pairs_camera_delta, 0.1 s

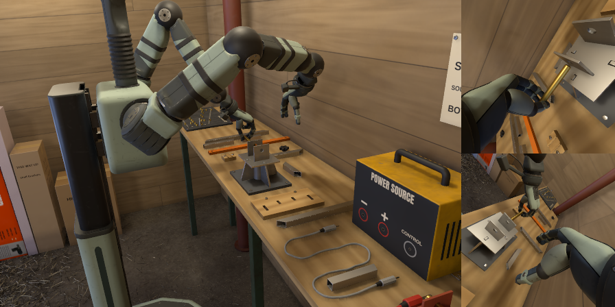R 194 -115 1178, 6 93 37, -33 -33 88, 77, tips 12 -5 104, 20 84 105, 5 84 105, -8 34 55. L 53 -61 1353, 3 88 47, -96 15 -23, 6, tips 14 -32 105, 19 -51 104, 3 -50 101, -8 -34 56. Base. Camera 572, -6 -93 -37

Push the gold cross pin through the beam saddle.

R: position x=+0 y=+0 z=+0 grip=+1 thumb thumb_x=+0 thumb_y=-1 thumb_z=+0 index index_x=+0 index_y=+0 index_z=+0 middle middle_x=+0 middle_y=+0 middle_z=+0 ring ring_x=+0 ring_y=+0 ring_z=+0 | L: position x=+1 y=+1 z=-4 rotation rx=-0.6 ry=-0.3 rz=-0.3 grip=-6 thumb thumb_x=+1 thumb_y=-17 thumb_z=-7 index index_x=-1 index_y=+7 index_z=-3 middle middle_x=+0 middle_y=+7 middle_z=-3 ring ring_x=+0 ring_y=+0 ring_z=+0 | base forward=+0 left=+0 turn_left=+0.0
